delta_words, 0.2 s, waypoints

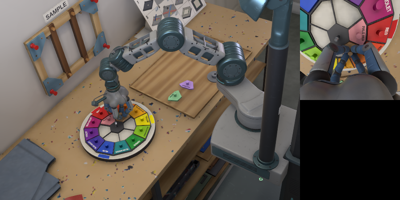R -304 1339 1222, 0 100 0, 16 0 99, 12, tips 0 -15 157, 16 0 157, 0 16 157, -16 0 157. Base. Camera 1388, -9 72 69, 99 13 0

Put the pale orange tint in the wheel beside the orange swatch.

R right 1 up 20 tipaway 0 open 24t500485500i513500500m500514500r488500500 B500500500
